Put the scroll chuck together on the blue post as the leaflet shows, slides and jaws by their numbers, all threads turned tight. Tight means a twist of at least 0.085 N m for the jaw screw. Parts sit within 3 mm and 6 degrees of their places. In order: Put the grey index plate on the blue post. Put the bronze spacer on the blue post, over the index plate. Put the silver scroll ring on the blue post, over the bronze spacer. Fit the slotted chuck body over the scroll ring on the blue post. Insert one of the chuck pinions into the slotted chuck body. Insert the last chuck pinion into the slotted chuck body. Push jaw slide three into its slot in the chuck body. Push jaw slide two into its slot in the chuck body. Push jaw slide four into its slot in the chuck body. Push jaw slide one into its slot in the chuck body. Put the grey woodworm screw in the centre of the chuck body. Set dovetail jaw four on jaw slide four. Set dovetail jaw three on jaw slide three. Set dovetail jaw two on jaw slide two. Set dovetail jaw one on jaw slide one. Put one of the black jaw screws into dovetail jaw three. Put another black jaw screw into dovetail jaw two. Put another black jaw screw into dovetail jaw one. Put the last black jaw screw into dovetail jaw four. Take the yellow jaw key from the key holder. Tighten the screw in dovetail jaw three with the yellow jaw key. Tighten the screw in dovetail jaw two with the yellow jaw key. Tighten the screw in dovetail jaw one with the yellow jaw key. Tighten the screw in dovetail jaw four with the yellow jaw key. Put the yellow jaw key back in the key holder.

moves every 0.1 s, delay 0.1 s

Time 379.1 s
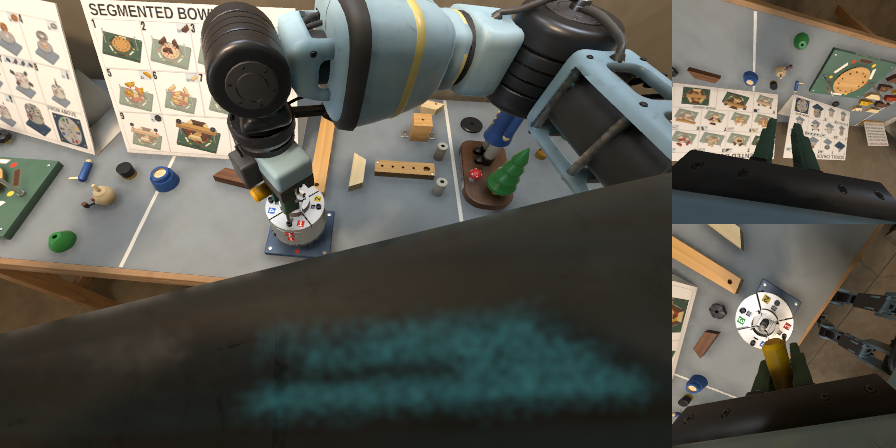C561 R483594312501600500578499437017e558546328 L383558312485581556402480503021e362526210 E485560

R500500500500445500500
R499500500500445500500e500497500
R499500501499446500500
R499499501499446500500
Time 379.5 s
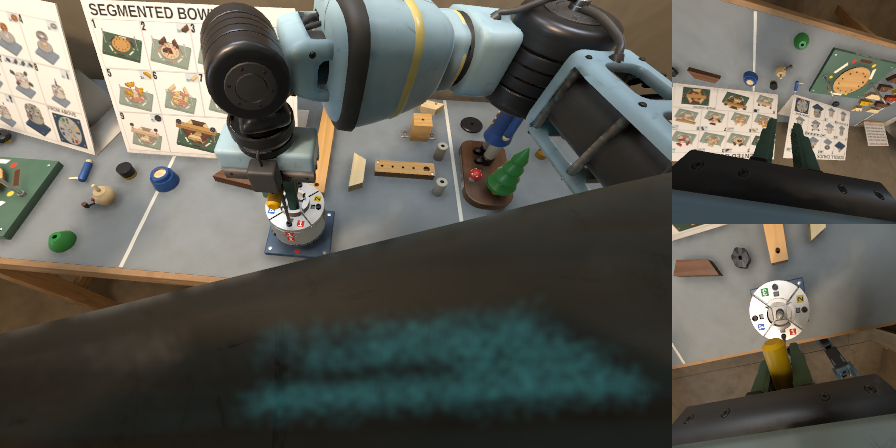C561 R483594312501600500599499514017e558546328 L383558312485581556402480503021e362526210 E485560

R500500499500445501500
R500500499500445501500
R500500500500445500500e500496501
R500500500500449500500
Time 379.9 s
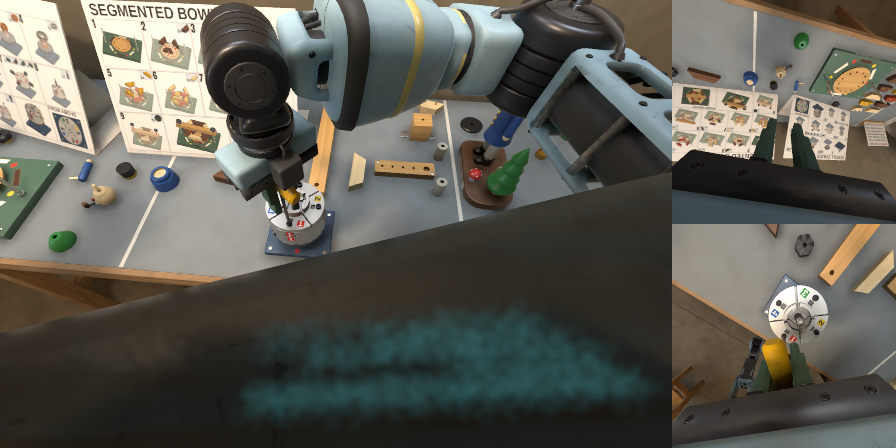C561 R483594312501600500549500587017e558545328 L383558312485582556402480503021e362526210 E485560

R499502500499468500500
R500503500
R500504500500498500500
R500504501
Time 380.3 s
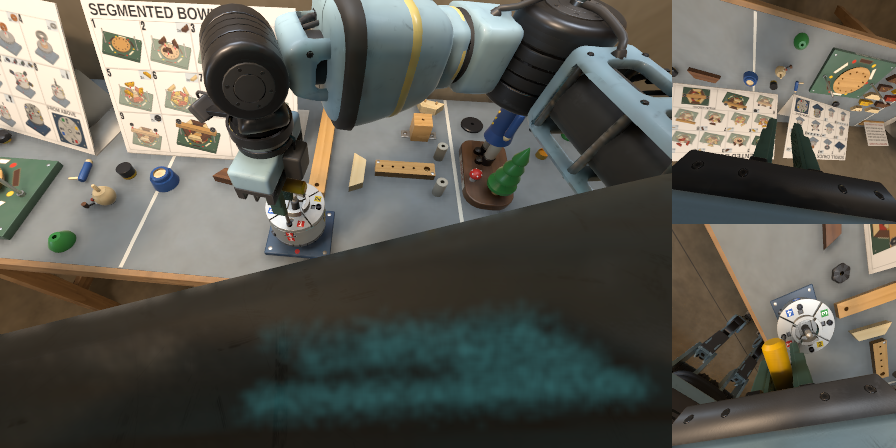C561 R483594312501600499522501597017e558546328 L383558312485582556402480503021e362526209 E485560

hold
hold
hold
R500501501500523500500
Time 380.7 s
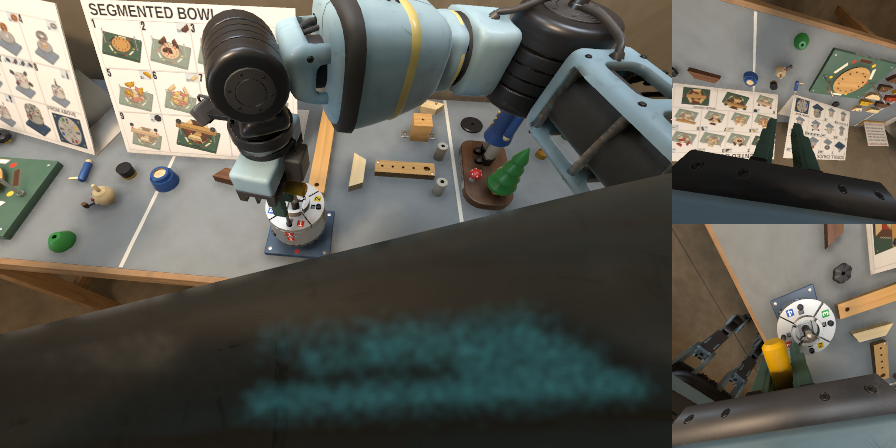C561 R483595312501600499522501598017e558546328 L383558312485582556402480503021e362526210 E485560

R500501501501546500500
R501501501501555500500
R501501501501555500500e501499500
R501501500501555500500
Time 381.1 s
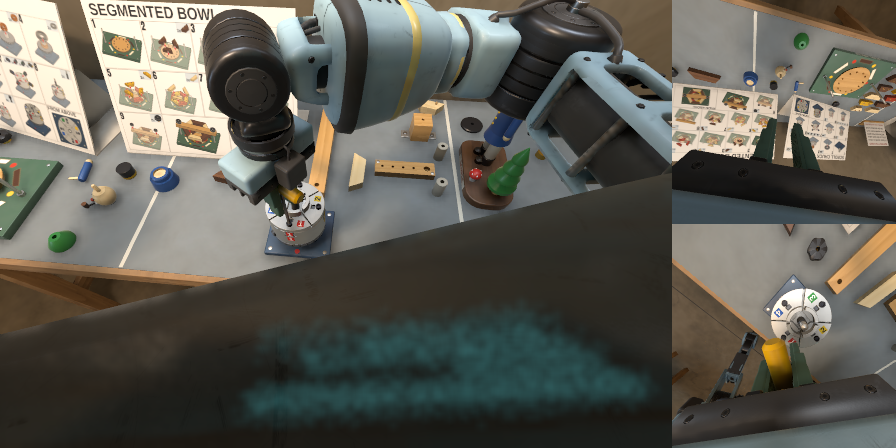C560 R483595312501600499582500557017e558547328 L383558312485582556402480503021e362526210 E485560

R500501500501555499500
R500501501500555499500
R500500501500555500500
R500500501501555500500e501500500
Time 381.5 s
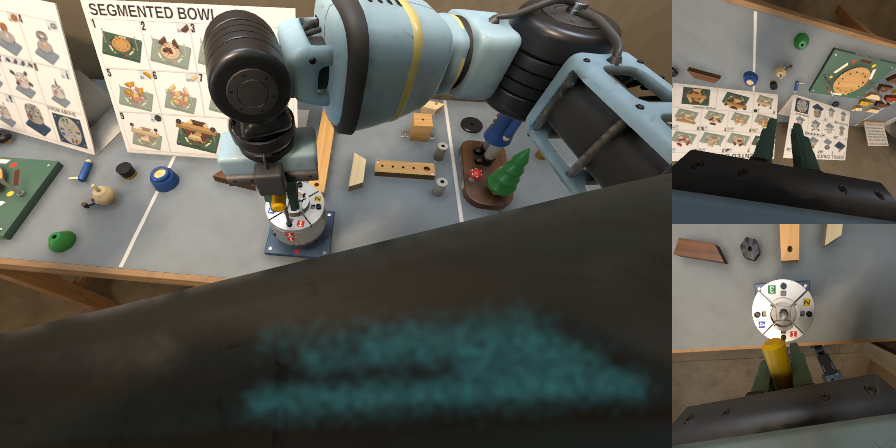C560 R483595312501600499599499489017e558548328 L383558312485582556402480503021e362526210 E485560

R501500501501555500500
R501500500501555500500
R500500500501555499500
R500500500500555499500
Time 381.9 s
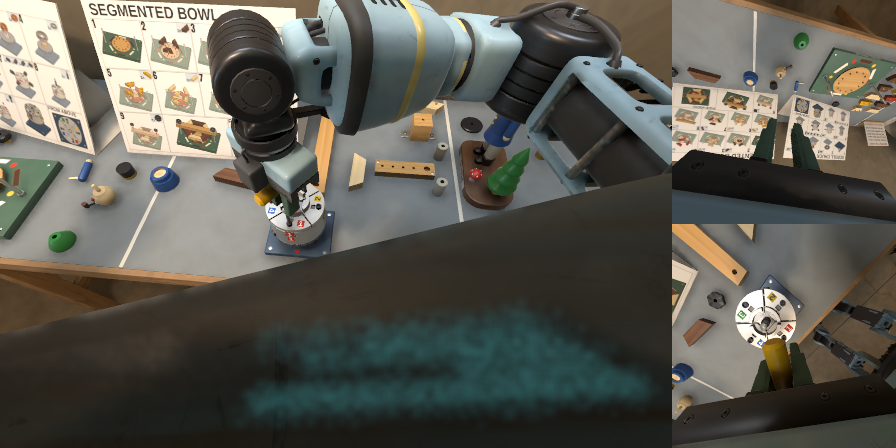C560 R484595312500600499559499419017e558549328 L383558312485581556402480503021e362526210 E485560

R500500500500555500500e500500500
R500500501500555500500
R499500500501555499500
R499500500501555499500
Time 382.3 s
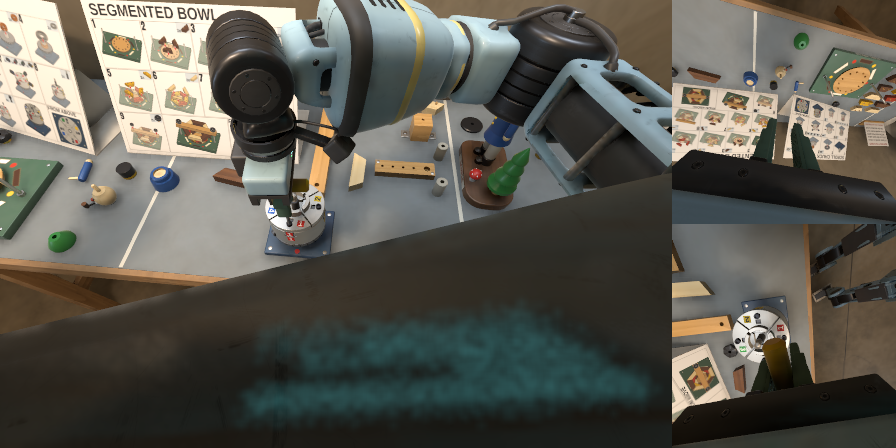C560 R484595312501600499481499402017e558550327 L383558312485582556402480503021e362526210 E485560

R499500500501554500500
R500500501500555501500e501502500
R499500500501555500500
R499500501501555500500
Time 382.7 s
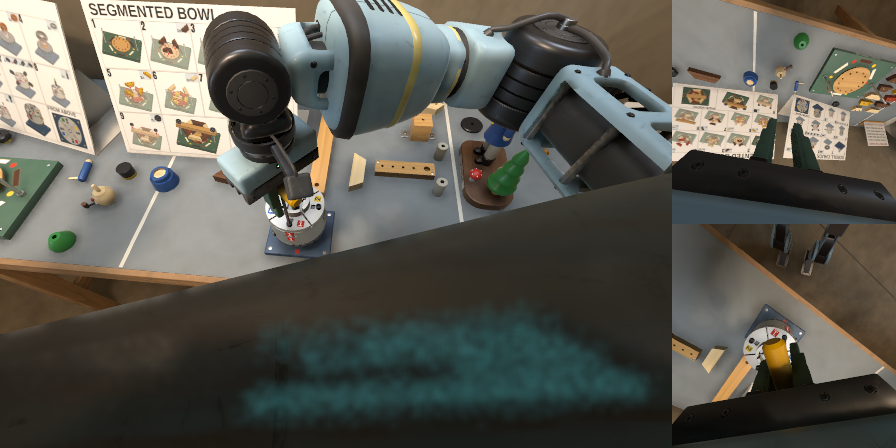C560 R484595311501600499415500447017e557551327 L383558312485582556402480503021e362526210 E485560

R499500501501555500500
R499500501500555500500
R499500501501555500500e500501499
R500500501501555500500
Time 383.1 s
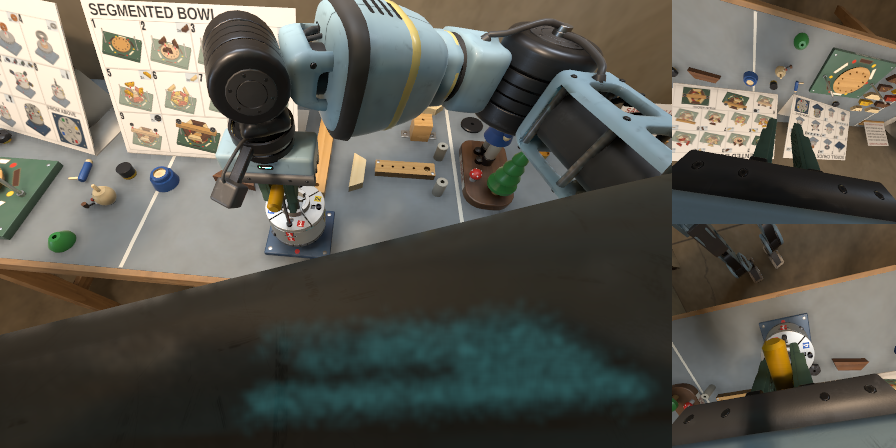C561 R483595311501600499403501526017e557552327 L383558312485581556402480503021e362526209 E485560

R500500501501551500500
R500497500500532500500
R500494500500507500500
R499495500500479500500
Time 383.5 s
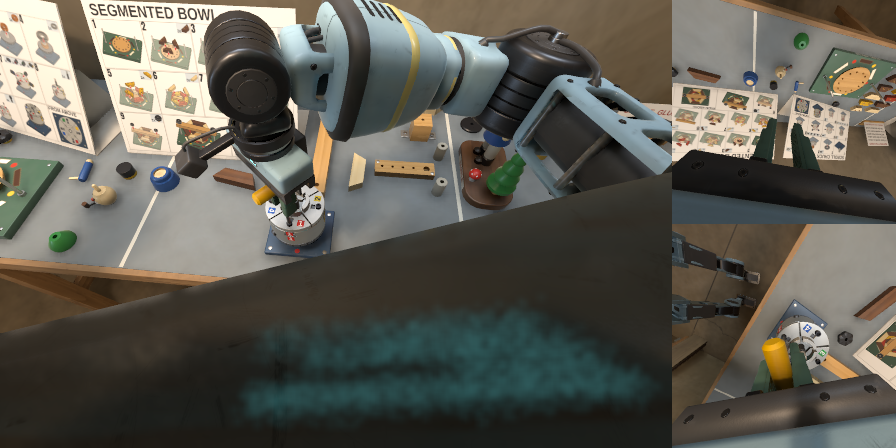C561 R483595312501600499434501575017e557553327 L383558312485582556402480503021e362526210 E485560

R500498499500457500500
R500500499500447500500e501494501
R501500499500445501500
R501500499500445501500
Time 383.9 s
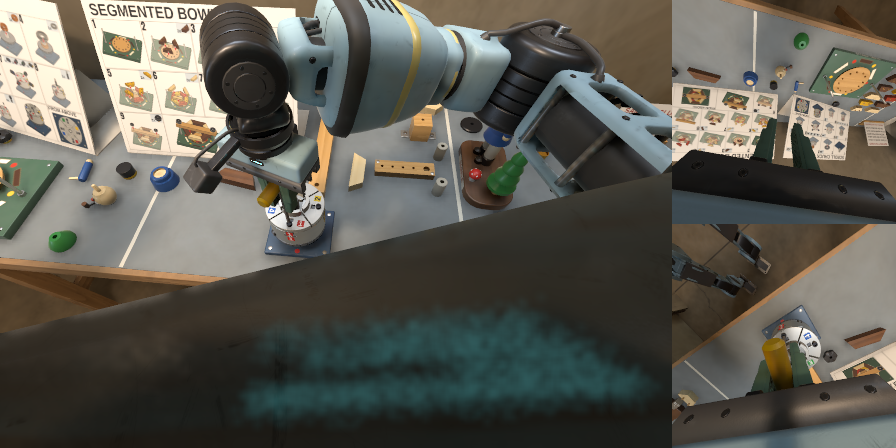C561 R483594312501600500402501522017e557551327 L383558312485581556402480503021e362526210 E485560

R501500500500445500500
R501500501500445500500
R500500500500446500500
R500500500500446500500e500494501
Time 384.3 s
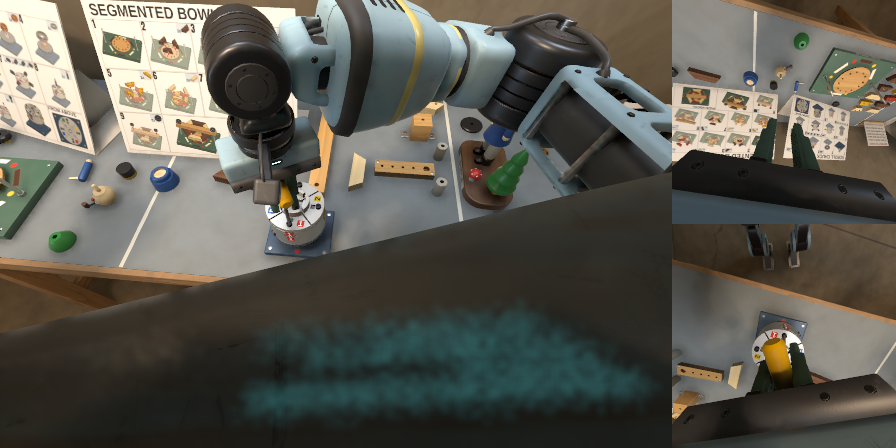C561 R484594312500600499418500443017e558551327 L383558312485582556402480503021e362526210 E485560

R500500500500445500500
R500500501499445500500
R501500500500445500500
R500499500500445500500
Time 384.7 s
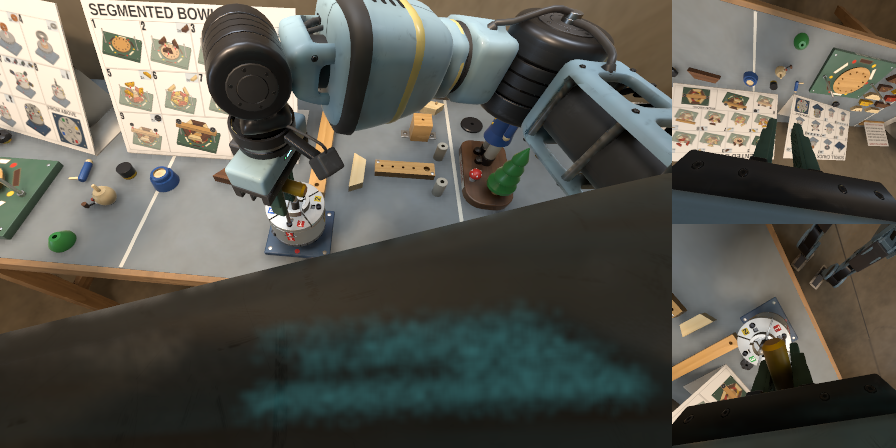C561 R484594312501600499496499400017e558549327 L383558312485582556402480503021e362526210 E485560

R500500501500445500500
R500500500500445500500e501495500
R500500500500446500500
R500499501500446501500
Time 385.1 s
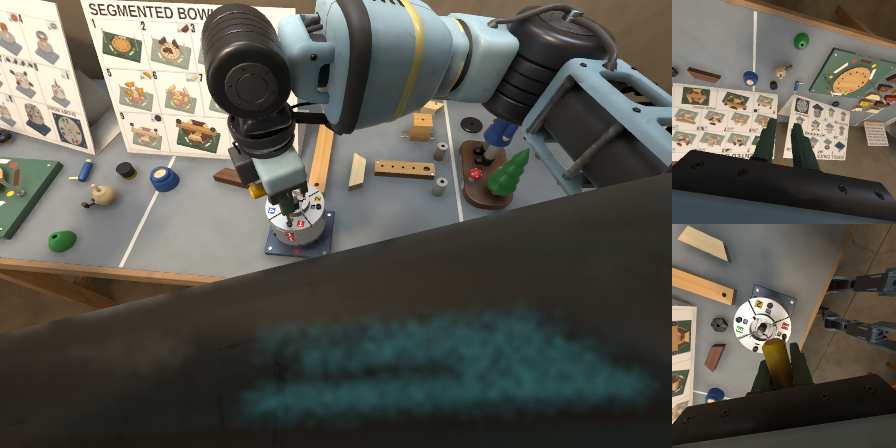C561 R484594312501600500570499429017e558548328 L383558312485581556402480503021e362526210 E485560

R499501501499445500500
R499500500500445500500
R500500500500445501500
R500500500500445501500e501496501
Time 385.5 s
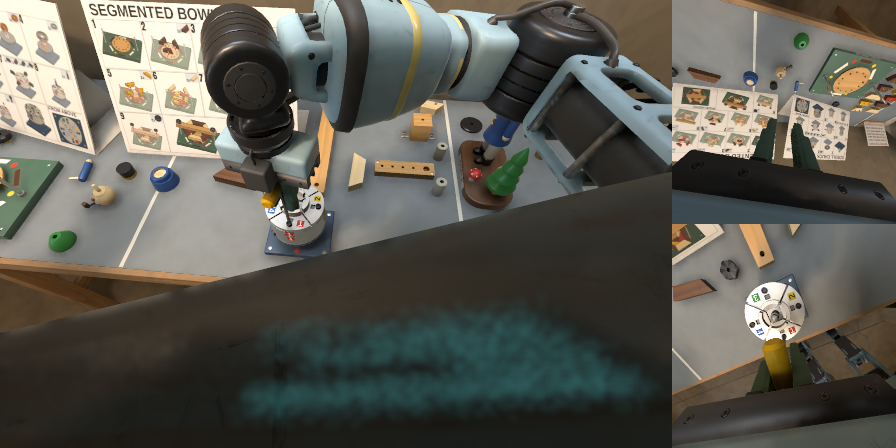C561 R483594312501600500600499492017e558548328 L383558312485582556402480503021e362526210 E485560

R500500500500445500500
R499499500500445500500
R499499500499446500500
R499500500499446500500
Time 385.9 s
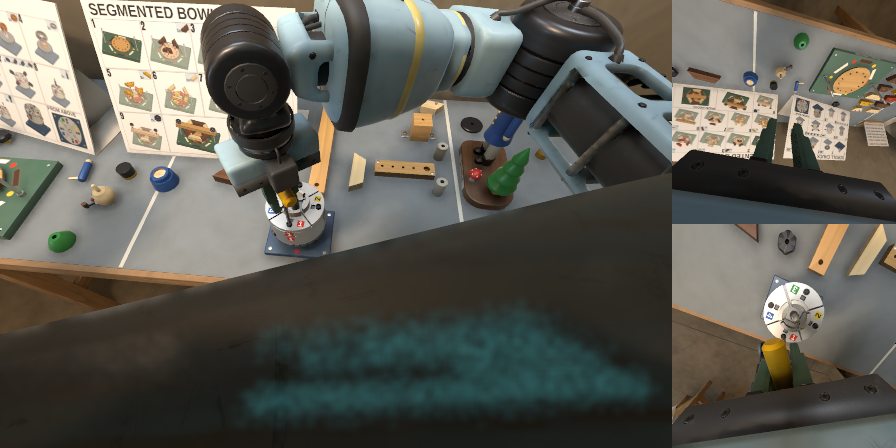C561 R483594312501600500573500568017e558547328 L383558312485582556402480503021e362526210 E485560

R500501500500449500500
R501502500500468501500e501497500
R501504500500488501500
R500504500500498500500
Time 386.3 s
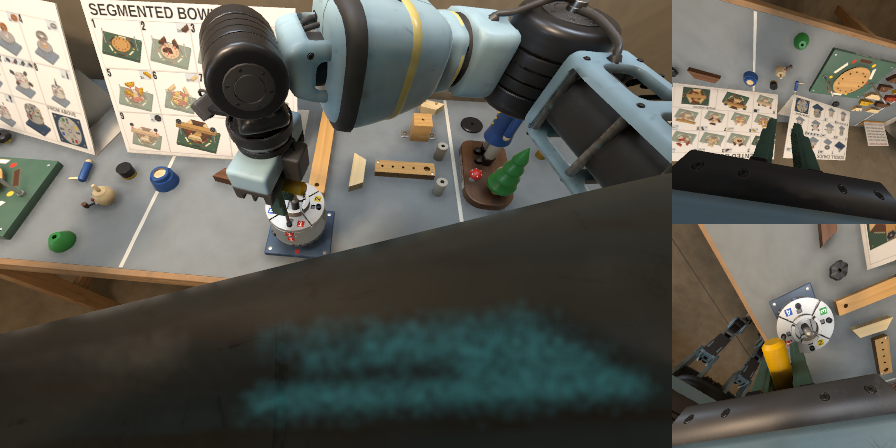C561 R483595312500600499523500597017e558546328 L383558312485581556402480503021e362526210 E485560

R499504500
hold
R500501501
hold
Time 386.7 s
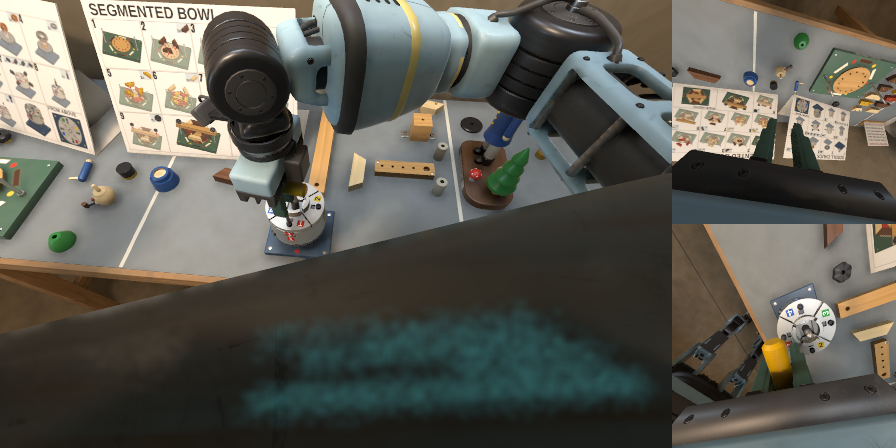C560 R483595312501600499523501597017e558547328 L383558312485582556402480503021e362526210 E485560

hold
R500501501501523500500
R500501501501546500500
R500501501501554500500
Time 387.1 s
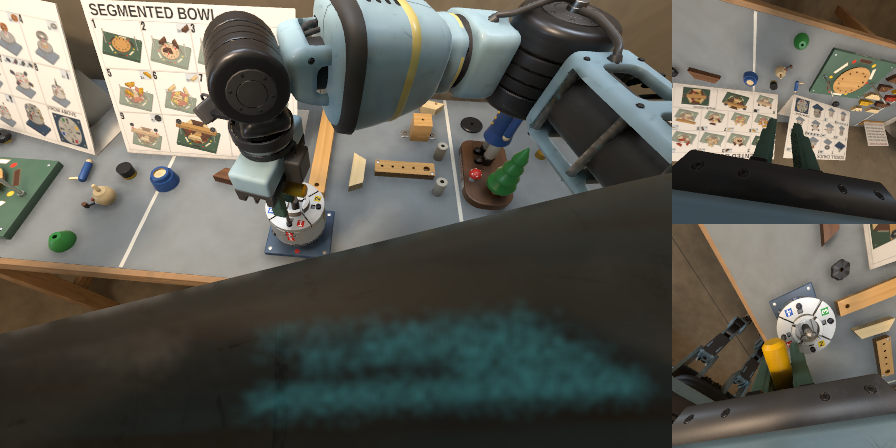C560 R483595312501600499544500590017e558547328 L383558312485582556402480503021e362526210 E485560

R500501502500555500500
R501501502500556500500
R501501501501556500500e501500500
R500501501501555499500
